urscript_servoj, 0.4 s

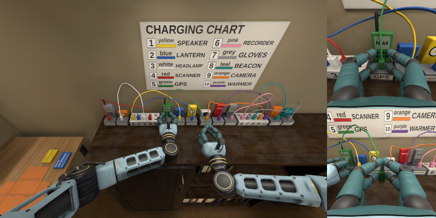R joints 52 59 -103 124 130 78 24, 498 -194 109, 100 1 0, 1 -100 0, 0, tips 19 -2 130, 19 6 132, -19 14 131, -19 -13 131. L joints 42 7 -78 75 136 68 6, 615 -19 65, 99 3 -11, 3 -100 -1, 21, tips 19 19 131, 19 -18 131, -19 -18 131, -19 18 131. Torso joints 866. Base. Head 0 43. Camera 137 -2 571, 73 0 -68, 0 -100 0
servoj([0.9147, 1.0284, -1.8020, 2.1725, 2.2685, 1.3630, 0.4122]) # right
rq_move(255) # right
set_thumb([0.019, -0.002, 0.130]) # right
set_index([0.019, 0.006, 0.132]) # right
set_middle([-0.019, 0.014, 0.131]) # right
set_ring([-0.019, -0.013, 0.131]) # right
servoj([0.7339, 0.1194, -1.3679, 1.3157, 2.3804, 1.1924, 0.1027]) # left
rq_move(208) # left
set_thumb([0.019, 0.019, 0.131]) # left
set_index([0.019, -0.018, 0.131]) # left
set_middle([-0.019, -0.018, 0.131]) # left
set_ring([-0.019, 0.018, 0.131]) # left
set_torso([0.866])
set_base([0.000, 0.000, 0.0000])
set_head([0.0014, 0.7499])

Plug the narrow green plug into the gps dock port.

servoj([0.9131, 1.0271, -1.8029, 2.1710, 2.2661, 1.3641, 0.4135]) # right
set_thumb([0.019, 0.024, 0.111]) # right
set_index([0.019, -0.035, 0.097]) # right
set_middle([-0.019, -0.025, 0.103]) # right
set_ring([-0.019, 0.026, 0.103]) # right
servoj([0.6898, 0.1594, -1.3953, 1.4329, 2.3586, 1.2707, 0.0813]) # left
rq_move(213) # left
set_thumb([0.019, 0.018, 0.131]) # left
set_ring([-0.019, 0.017, 0.131]) # left
set_base([0.000, 0.000, 0.0001])
set_head([0.0025, 0.7504])
